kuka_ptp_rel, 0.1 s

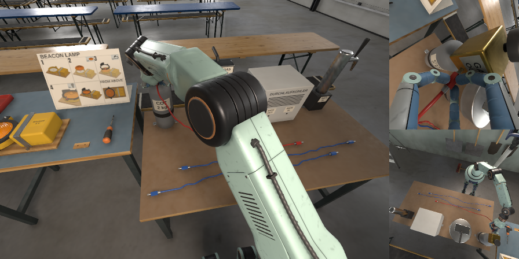R joints -25 39 55 -32 45 104, 723 249 353, 65 -5 -76, 32 -89 33, 15, tips 0 -17 132, 11 6 132, -14 9 133. Torso joints 248. Base. Head -10 48. Camera 52 196 755, 66 -12 -74, -17 -98 0

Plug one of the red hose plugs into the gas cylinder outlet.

PTP_REL {A1 0.07, A2 0.17, A3 -0.34, A4 0.14, A5 0.09, A6 -0.19}
GRIP(0.0)
